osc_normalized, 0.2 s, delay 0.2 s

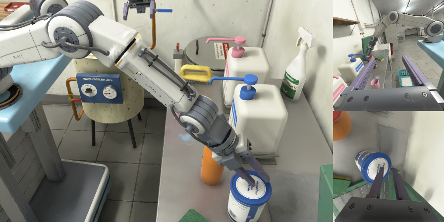R 982 -269 149, 64 0 -77, 77 0 64, 26. L 580 224 328, 17 -98 -7, -98 -17 -7, 80. Camera 834 -744 744, -12 75 -65, 99 16 0

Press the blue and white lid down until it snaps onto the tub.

[-0.001, 0.003, -0.041, 0.000, 0.000, 0.000, 0.35, 0.000, 0.000, 0.000, 0.000, 0.000, 0.000, -1.00]
